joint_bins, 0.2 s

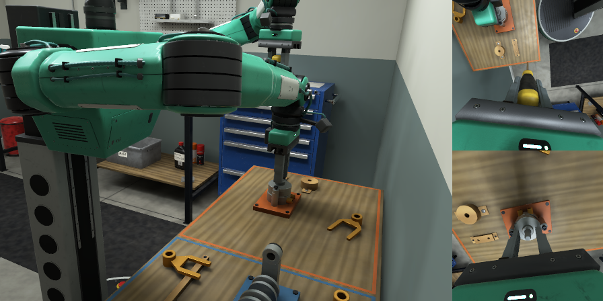R joints 97 18 -101 100 96 -81 90, 534 5 79, -1 0 -100, -15 -99 0, 32. L joints 118 47 -91 114 -65 100 132, 476 198 300, 0 1 -100, -89 46 0, 29. Torso joints 602. Base. Camera 616 -777 398, -26 91 -32, 96 29 4

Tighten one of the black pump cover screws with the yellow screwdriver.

133 136 133 137 130 126 126 74 122 108 127 118 124 121 134 0 128 128 128 128
